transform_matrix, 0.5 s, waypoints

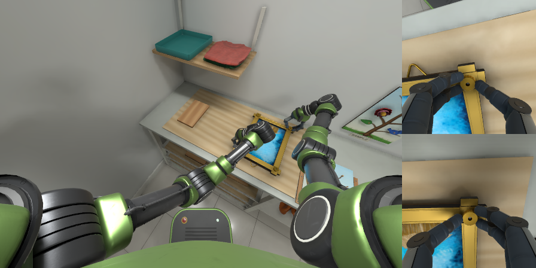R 634 -578 853, -2 -4 -100, -48 -88 4, 18, tips 0 -18 145, 12 17 146, -12 18 146. L 479 -221 854, -4 -2 -100, 74 67 -4, 18, tips 0 18 144, 12 -17 146, -12 -17 146. Base. Head 0 55. Camera 107 -4 1538, 57 0 -82, 0 -100 0
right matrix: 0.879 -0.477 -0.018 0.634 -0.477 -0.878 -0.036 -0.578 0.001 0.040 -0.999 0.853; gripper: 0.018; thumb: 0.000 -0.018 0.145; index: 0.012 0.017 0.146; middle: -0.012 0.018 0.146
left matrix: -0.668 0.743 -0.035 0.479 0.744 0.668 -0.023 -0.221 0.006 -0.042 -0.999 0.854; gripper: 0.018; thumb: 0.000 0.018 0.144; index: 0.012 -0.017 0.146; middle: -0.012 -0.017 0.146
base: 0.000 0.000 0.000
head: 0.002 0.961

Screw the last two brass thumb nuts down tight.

right matrix: 0.059 -0.997 -0.039 0.635 -0.998 -0.059 -0.002 -0.578 0.000 0.039 -0.999 0.854; gripper: 0.002; thumb: 0.000 -0.006 0.140; index: 0.012 0.008 0.143; middle: -0.012 0.008 0.143
left matrix: 0.284 0.958 -0.038 0.481 0.959 -0.284 0.021 -0.222 0.009 -0.042 -0.999 0.853; gripper: 0.000; thumb: 0.000 0.004 0.139; index: 0.012 -0.005 0.142; middle: -0.012 -0.005 0.142
head: 0.001 0.960
